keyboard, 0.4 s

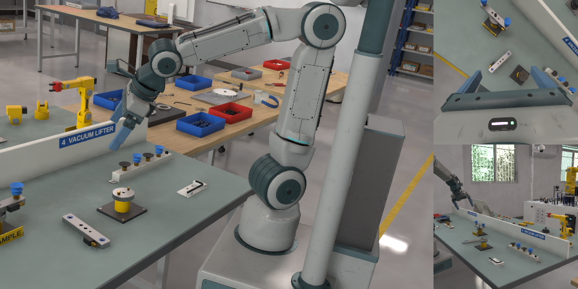R -189 412 1101, -46 88 12, -18 -23 96, 110. Camera 717, 5 35 94, 99 -14 0

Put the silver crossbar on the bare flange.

> a21 f39 w8 k11 e25 l1
